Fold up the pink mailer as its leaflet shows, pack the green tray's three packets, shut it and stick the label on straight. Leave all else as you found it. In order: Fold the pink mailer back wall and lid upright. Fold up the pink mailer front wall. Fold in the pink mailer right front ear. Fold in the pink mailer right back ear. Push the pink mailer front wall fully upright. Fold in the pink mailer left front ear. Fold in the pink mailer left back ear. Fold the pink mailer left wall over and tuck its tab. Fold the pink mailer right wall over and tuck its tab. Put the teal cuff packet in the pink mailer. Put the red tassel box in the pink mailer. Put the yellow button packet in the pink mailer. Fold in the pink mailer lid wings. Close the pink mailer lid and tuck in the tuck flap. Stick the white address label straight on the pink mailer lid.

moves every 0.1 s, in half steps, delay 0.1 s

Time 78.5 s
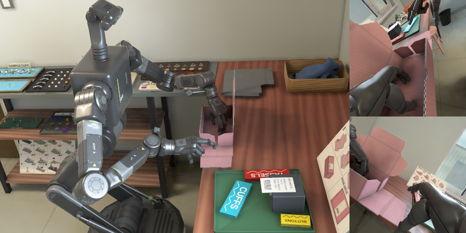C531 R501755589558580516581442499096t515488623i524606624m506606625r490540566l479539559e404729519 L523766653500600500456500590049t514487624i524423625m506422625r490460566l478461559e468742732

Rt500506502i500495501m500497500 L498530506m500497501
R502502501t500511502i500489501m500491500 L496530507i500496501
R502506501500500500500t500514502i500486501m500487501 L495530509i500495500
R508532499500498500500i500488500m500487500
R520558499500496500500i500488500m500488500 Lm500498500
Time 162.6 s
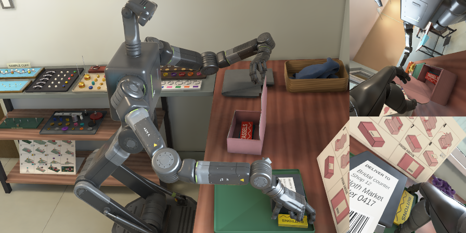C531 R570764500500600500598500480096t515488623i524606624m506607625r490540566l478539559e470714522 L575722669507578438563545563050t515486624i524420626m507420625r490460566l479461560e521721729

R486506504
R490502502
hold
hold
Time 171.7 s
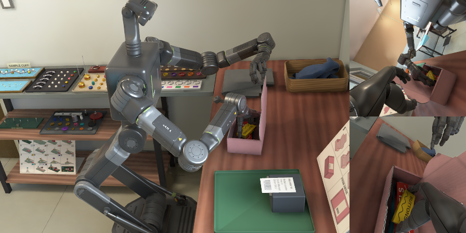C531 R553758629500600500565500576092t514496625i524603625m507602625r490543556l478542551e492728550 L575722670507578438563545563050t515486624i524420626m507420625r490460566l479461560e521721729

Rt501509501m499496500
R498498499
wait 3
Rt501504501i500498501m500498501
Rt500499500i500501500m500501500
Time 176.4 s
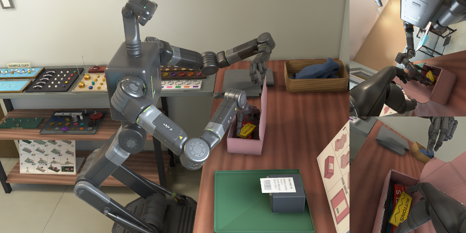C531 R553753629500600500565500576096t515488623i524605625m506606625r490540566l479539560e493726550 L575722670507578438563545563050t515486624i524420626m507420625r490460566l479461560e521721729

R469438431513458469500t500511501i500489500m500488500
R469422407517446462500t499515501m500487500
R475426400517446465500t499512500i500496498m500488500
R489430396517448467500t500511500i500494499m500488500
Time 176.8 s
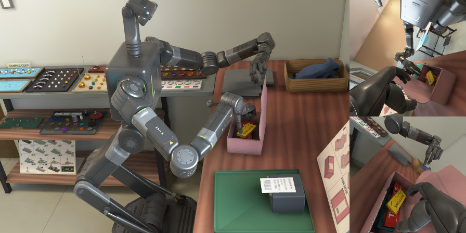C531 R549742616519598511539482590076t515502625i523592626m506593625r490540566l479539560e484723536 L575722670507578438563545563050t515486624i524420626m507420625r490460566l479461560e521721729

R500434392520448467500t500505500i500495500m500495500
R513438393522450469500t500505500i500494500m500495500
R526444393522450469500i500494500
R542450399523450470500t500508499m500495499r500500499l500500499
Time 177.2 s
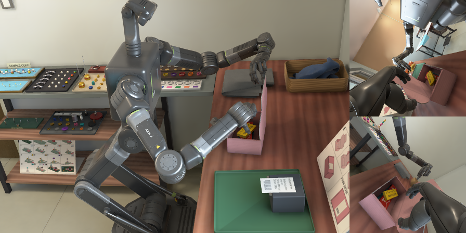C531 R550729595532589533500465594060t515510625i523586625m506584625r490540566l479539560e472718526 L575722670507578438563545563050t515486624i524420626m507420625r490460566l479461560e521721729

R550462414524454476500t500501500i500498500m500499500r499500500l500501500
R537476448516470485500r500500501
Rr500500501l500500501
hold
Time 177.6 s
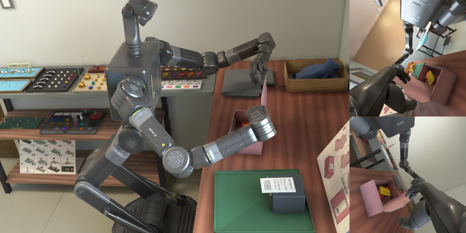C531 R558722582534578552471456585055t515512624i523582625m506582625r490540566l479540559e479717529 L576722669507578438563545563050t515486624i524420626m507420625r490460566l479461560e521721729

R496496502
hold
hold
hold
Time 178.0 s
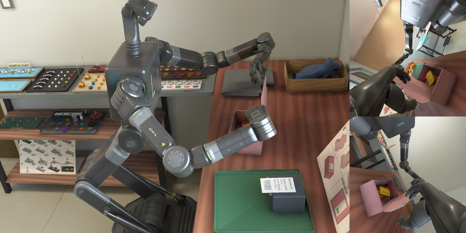C531 R558722582534578552471456585055t515512624i523582625m506582625r490540566l478539560e480717530 L575722670507578438563545563050t515486624i524420626m507420625r490460566l479461560e521721729

R500500503
hold
R497498503
hold
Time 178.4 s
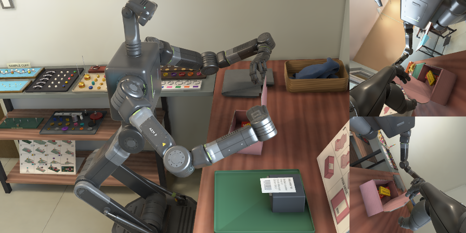C531 R558722582534578552471456585055t515512624i523582625m506582625r490540566l478539560e480717530 L575722669507578438563545563050t515486624i524420626m507420625r490460566l479461560e521721729

hold
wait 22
R501506514500504500500 L524502481500512500500
R504514530500506500500 L544506461500522500500
R510520538 L532512448500520500500
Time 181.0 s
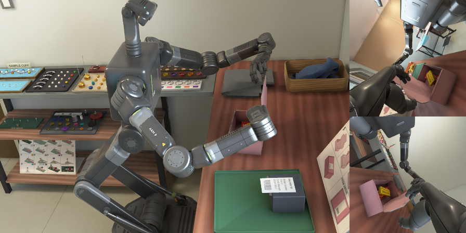C531 R558722582534578552471456585055t515512624i523582625m506582625r490540566l478539560e480717530 L576722669507578438563545563050t515486624i524420626m507420625r490460566l479461560e523719727

R511520536501498498500 L503518450
R510518540501494498500 L485522453
R507514541498498499500 L483520459500496497500
R498510533495518496500 L481516473500478494500
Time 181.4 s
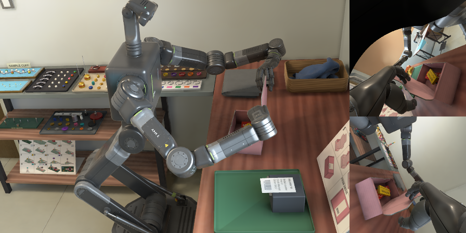C531 R561727590534578552471456585055t515512624i523582625m506582625r490540566l478539560e482720534 L580726658500578437570545556050t515486624i524420626m507420625r490460566l479461560e528715716

R486506519494540492500e442514466 L478506489501458490500
R478502513492554488500e421508451 L472502499502444486500
R476500516489562485500 L469500497502438483500
R480502520488560487500 L472502492503440481500
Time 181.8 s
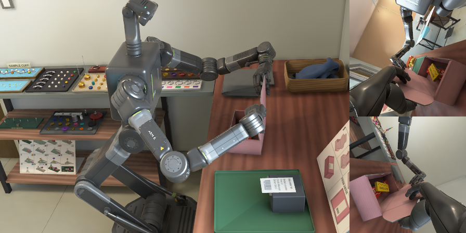C531 R560729595548578539489461591056t515511624i523582625m506582625r490540566l478539560e474723529 L577729655519578441557540572051t515486624i524420626m507420625r490460566l479461560e519728725

R486502519489554488500t501500500e462482470 L477500490504446483500t501499500
R490502521491548489500e484494488 L482500487503452484500t501498500
R490502523491550492500t502501500e500522513 L482502484502450489500m499500500
R491502529494552495500e516554540 L479502482504448493500m499500500
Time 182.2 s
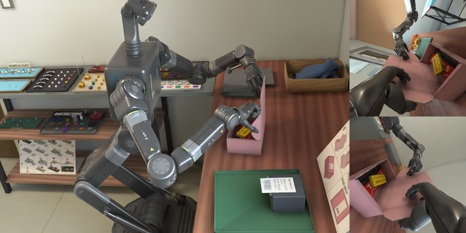C531 R557730597564576511522468592057t514510624i523582625m506582625r490540566l478539560e465720523 L573729654549576457529533590052t514487624i524420626m507421625r490460566l479461560e506737734

R494498534498554499500t502502500 L477500475501448498500t502498500
R499496541504554501500t502503500 L475498465496448502500
R506494545510550501500t502503500 L477494456492454506500t502498501m500498501
R511494546514538502500 L482494453489464509500
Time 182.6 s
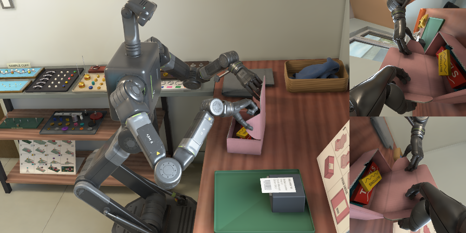C531 R556730603565575486552469579057t515510624i523582625m506582625r490540566l478539560e470732534 L570730649563574477496532595050t515486624i524420626m506422625r490460566l479461560e500743733

R510496538511524502500t502503500 L487496460491478508500t502497500m500499500
R506498521506512502500 L492498475493490505500t503496500
R498500496499500502500t502504500 L500500503501502498500
R491502468490484499500m500502500 L507502532510516495500t503496500
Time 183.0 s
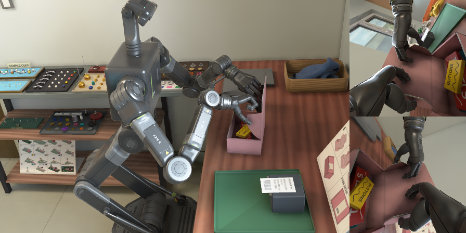C531 R558729610562576480566464566056t514510624i523582625m506581625r490540566l478539560e477739546 L567729643563576483479537590052t514487625i524420626m506421625r490460566l479461560e499748722

R486504446484470500500t502503500 L514504554513532490500t502496499
R485506434484456497500 L520504562511544491500e504450585
R490502444490460497500 L521500552507540492500
R493498468496478499500t500499500m500499500 L512496529503522497500t499502500
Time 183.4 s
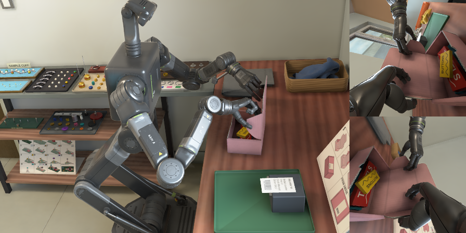C531 R556730602565574486552470580055t516513624i523582625m506583625r490540566l478539560e469731532 L570730651563574477498531595048t517483624i524420626m506420625r490460566l479461560e500742735

R498498490t499498500 L503498508501508498500
hold
R500498500500500500500t499499500
L497498500t499501500
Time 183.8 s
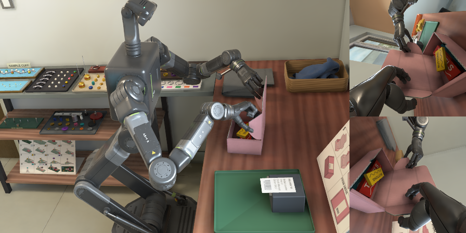C531 R555730598567574491543471585055t516512624i523582625m506582625r490540566l478539560e465726526 L571730655562573471509530595049t516485624i524420626m506420625r490460566l479461560e500739739

hold
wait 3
Le506476524
L498498499e512452547
Le514438554
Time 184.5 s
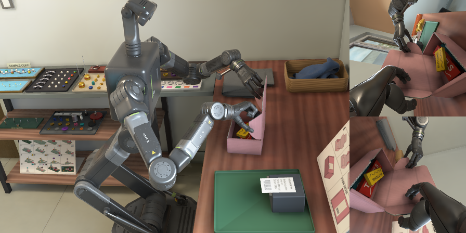C531 R555730598567574491543471585055t516512624i523582625m506582625r490540566l478539560e465726526 L571730654562573471509530595050t515485624i524420626m506420625r490460566l479461560e501737741

Le514438549
Le513438543
Le513438537
Le512440532
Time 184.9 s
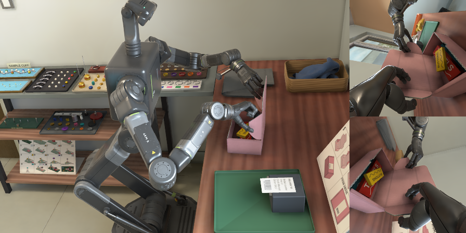C531 R555730598567574491543471585055t516512624i523582625m506582625r490540566l478539560e465726526 L571730654562573472508530595050t515485624i524420626m506420625r490460566l479461560e504725751

Le511440528
Le509452521
hold
hold
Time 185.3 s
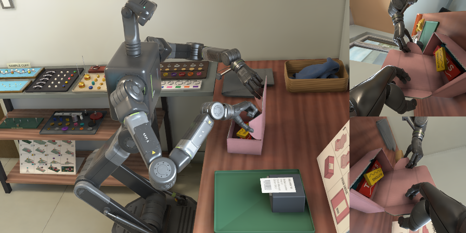C531 R555730598567574491543471585055t516512624i523582625m506582625r490540566l478539560e465726526 L571730654562573472508530595050t515485624i524420626m506420625r490460566l479461560e506713756

hold
R456482486503496503500t499503500i500497500m500498500 L466494534500500497500t500497500i500503500m500503500
R418466472508494507500t499509500i500491500m500492500 L434484565500496497500t500495500i500509500m500508500
R410444470517502517500t500512500i500488500m500488500 L419464573497486503500i500505499m500507500
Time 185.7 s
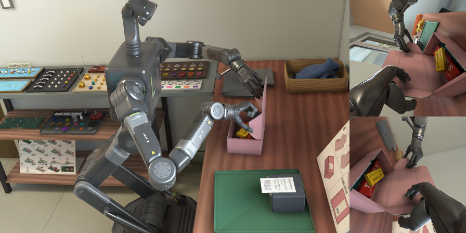C531 R553729597566574492543471585055t515512624i523582625m506582625r490540566l478539560e463725525 L570730656562573471509530595049t515485624i524421626m506421625r490460566l479461560e504712759

R431430475528516526500t500503500i500499500m500499500 L428448559494474513500t500496500i500506499m500505500
R472426486534528534500t501514498i500494499m500494499r500500498l501500498 L461438533489460525500t500496500i500504500m500504500
R507434495537536537500t500502500i500496500m500496500r500500499l501500500 L493434505487452534500
R531442503537542537500t500502500i500496500m500496500 L518434482485448539500t500496500
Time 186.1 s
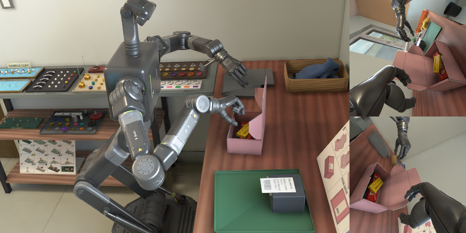C531 R538717592554584500555464576036t515523624i523574625m506574625r490540566l479539560e456715517 L556721669561577479490534594036t515480624i524429625m506429625r490460566l479461560e492703770

R543448505535544536500t500505499i500497500m500497500l500501500 L530438471486448541500t500493499i500503499m500504499r500500499l500500499
R547450509535546536500t502520494i499491498m500491497r500500497l500500498 L537440463486448541500t500499500i500500499m501500500r499500500
R551452512535546533500t500502500i500498500m500498500r500500501l500499500 L539440457486450541500t500500501i500499500m500499500
R552456516532548533500t499491502i501503501m500503501l500499501 L543446453485450542500t500502501r500500501
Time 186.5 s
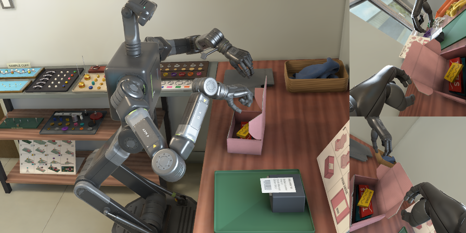C531 R545707594532594511583466545019t516533622i523566625m506567624r490540565l479540559e474714524 L561709665543590489449534579027t515474624i524432625m506433625r490460566l478461559e508706757

R555462519531548532500m500505502r500500502l500500501 L546450450485450542500l501500500e585464399
R557466520531550532500 L549456450486450541500
R555472521528550532500i500501500 L549464450486452541500
R550484525524552531500 L546480450485456542500
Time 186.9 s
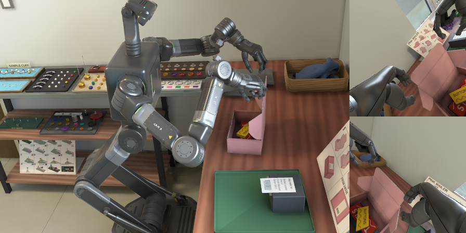C531 R556699598516596524598481508029t515525624i524569626m506569625r490540566l479539559e491709535 L569699655518598490417520552031t515476625i524430625m506431625r490460566l479461559e526700736

R543496527518552528500 L540494453483460541500
R526502519510534516500 L523502470488474526500
R508498509503514505500
L497496500500498500500
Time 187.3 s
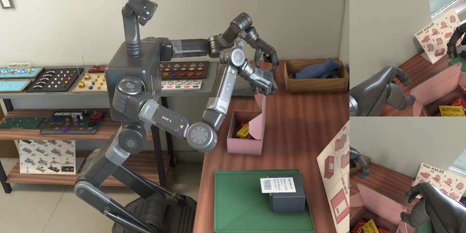C531 R565698603507594533597501475030t515524624i524569625m506569625r490540566l479539559e501705546 L577697645494598482404499527031t515476625i524430625m506431625r490460566l479461559e533696720

hold
hold
hold
hold
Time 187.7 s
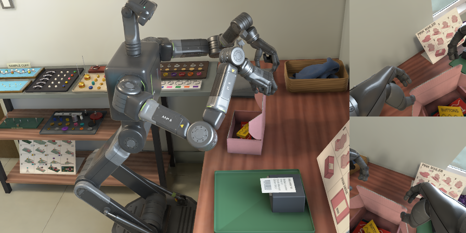C531 R565697603508594533597501474030t515524624i524569625m506569625r490540566l479539559e502705546 L576697645494598482404499526031t515476625i524430625m506431625r490460566l479461559e533696720

L500498503
hold
L499498502
hold
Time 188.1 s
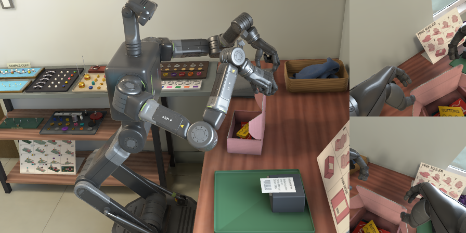C531 R565698603508594533597501474030t515524624i524569625m506569625r490540566l479539559e501705546 L577697645494598482404499526031t515476625i524430625m506431625r490460566l479461559e533696720

hold
R499510502t500505500i500495500m500495500 L496510499t500493499i500504500m500504500
R499520504 L497520497
R499526507t500505500i500495500m500495500 L497526495t500494500i500505500m500504500
R499526507t500504500i500494500m500495500 L497526495t500497500i500505500m500504500
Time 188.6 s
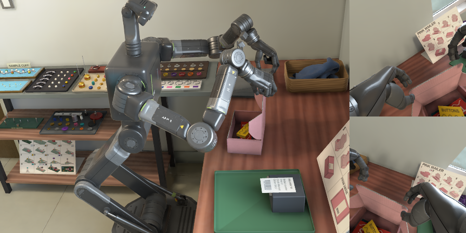C531 R565700603508594533597501474023t515528624i524566626m506565625r490540566l479539559e501706546 L577699645494598482404499526023t515471624i524433625m506434625r490460566l479461559e533697721

R499526507t500503500i500495500m500495500 L495526493t500497500i500505500m500504500
R499524507t500504500i500494500m500495500 L495524493t500496500i500505500m500504500
R499514504t500504500i500494500m500495500 Li500505500m500504500
Rt500504500i500494500m500495500 L497504497t500496500i500505500m500504500
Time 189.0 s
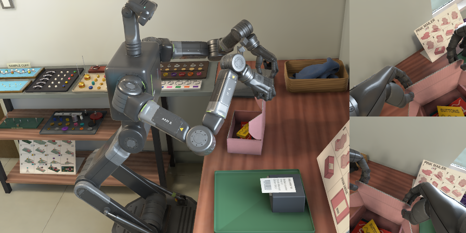C531 R566705604508594533597501474013t515532624i524559626m506560625r490540566l479539559e500709546 L576705644494598482404499526013t515467624i524439625m506438625r490460566l479461559e532701721

R499498502t500504500i500494500m500495500 Lt499496500i500505500m500505500
R496498502498500496500t500504500i500495500m500495500 L496498502498500496500t499496500i500505500m500505500
R483500504494500474500t500504500m500496500 L485500505492500472500t500496500i500505500m500505500
R469504508486500449500 L471504509486500449500t500501500i500504500m500505500
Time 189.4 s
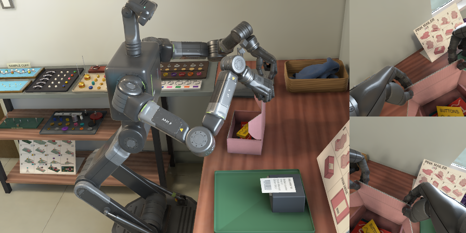C531 R566706605509594533597500474002t515537624i524553626m506553626r490540566l479539559e499710546 L576706643495598482404500527003t515463624i524445626m506444625r490460566l479461559e532701721

R460510510482500435500t501513495i497491496m499494496r500500499l500500499 L458508512482500435500t501494498i499504499m500502499r500500499
R460512510481500433500t503526488i495484493m499488492r500500497l501500497e442550463 L458512512481500433500t502479491i497510495m500507495r500500497l500499498
R465518510482500432500t505535481i494479490m499484490e435554468 L462520510482500432500t504467484i496515492m499512492l500500497e438568563
R469524508484500433500r500500497l501501497e429560476 L469524508484500433500t504465481i495518490m499515491r500500497e432572555
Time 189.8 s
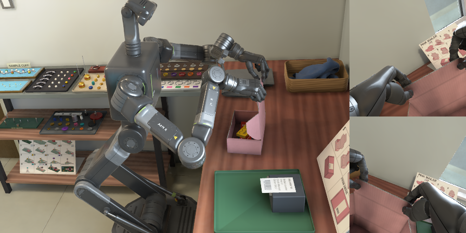C531 R561707606545586523588460476000t515539624i524552626m507551625r490540565l479539558e490719540 L571707645534590471412541524000t515461624i524447626m506447625r490460565l479461559e523712733

R471530506482500435500t504533482i495478489m497484490r500500497l501500497e422564483 L472528508482500435500t504468483i494519491r500500497l501500498e422578544
R475534505481500436500i494477489r500500497l500500498e418564488 L475532505481500436500r500500497l501499498e409592530
R480538504483500440500m499483490r500500497l500500498e420558495 L480534504484500439500i493520490r500500497l501499498e405592516
R487538502484500444500e429550500 L487536502487500444500r500500497l500500498e408584505
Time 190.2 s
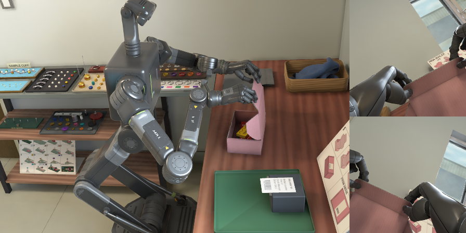C531 R556709607580559514560422484000t516541623i524553626m507552625r490540561l479539555e476730536 L566709646569561461440578515000t516458623i526447626m504447624r490460562l479461555e508728743

R490540502485500447500t503532483r500501497l500501498e439544506 L492536503488500447500e415574495
R494538500485500450500e452534506 L496534502486498449500t504468483r500499497l500500498e428560488
R497536500486500451500e467524508 L499534502488498450500e458534490
R498536499485502447500i493478489r499501499l500501499e482518511 L502534501488498447500e494508492
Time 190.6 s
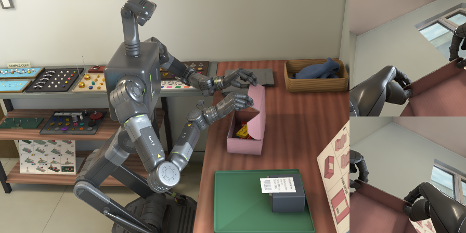C531 R553714608596526509527404492000t516540623i525552626m506552625r490541558l479540552e464739537 L564714647586527457473596506000t515459623i524447625m504447624r490460558l479460553e492742742

R501538498484502442500e501512514 L502536501486500440500r499499499l500499499e517502483
R501532498485500453500e510508513 L503528500488502450500
R503520500491498477500r500501499l500501499 L501514498494502474500
R504500498501500508500 L503496500502500507500r500499499l500499499
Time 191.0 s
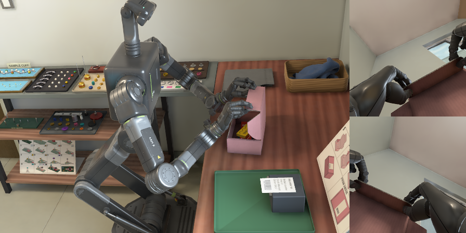C531 R553718608600494508494400501000t515540623i524552626m506552625r490541557l478541552e463742539 L563718647590493456507600498000t515459623i524447625m504447624r490459557l479460552e493744739

R504484495510502538500 L504480501509498539500
R504476495514500554500 L504472501514498554500
R503476497514500554500e499490489 L503470500515500553500
R505478497512500553500 L506472500514500549500
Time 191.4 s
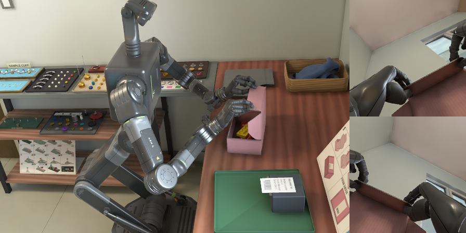C531 R554716608599508508509400497000t515540623i524552626m506551625r490542556l478542551e461742539 L564717647590509456491600501000t515459623i524447625m504447624r490458556l478458551e490744741

R511478496512500553500 L510474498514500551500
R512480495512500553500 L513474498514500551500
R515478495513500556500e562460498 L515474497516500556500e581432501
R518474494516500561500e577448500 L520472496517500560500e593420490
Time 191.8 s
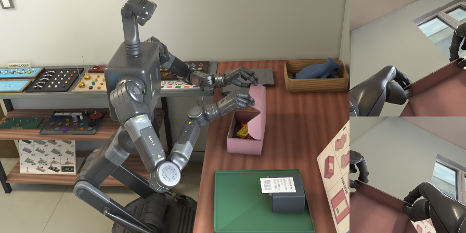C531 R555713608591541511542410488000t515540623i524552626m506551625r490542556l478542551e466739538 L565713646580542458458590510000t515459623i524448625m504447624r490458556l478458551e497739742

R514480496511500549500 L514478496515502547500
R504490498505500525500 L504488498
R498498499 L497496500502500507500
R497500500
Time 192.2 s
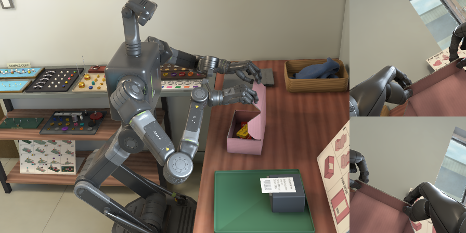C531 R557710607574566515568429482000t515540624i524551626m506551625r490542556l478542551e478731538 L568710646563568463433572519000t515459624i524448625m504447624r490458556l478458551e511727741

hold
L500498500t503468482r500499500
Rt503532483i494480490m499485491r500501500 Lt503469484
R500500494t501516494i497490496m500493496 L502498504t501484494i497509496m501507496
R496500486t500499500i501500500m500499500r500499500 L502498513t501500500i500499500m500500501r500501500
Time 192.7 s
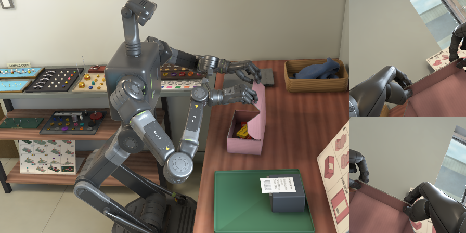C531 R557710607573566515568429482000t515540624i524551626m506551625r490543556l478542551e478731538 L567710646563568463433572518000t514460624i524448625m504448624r490457556l478458551e511727740

R492500472i500501500m500501500r500499500 L506498526t500501500m500499500
R488500458t499499500i499501500m499501500 L512498542t499501500i501498500m499498500
R488498453500500500500t499499499i499502499m500502499 L512498547t498501499i500498500m499498499
R486498451t499497500i500503500m500503500 L511498549t499502500i500497500m499497500
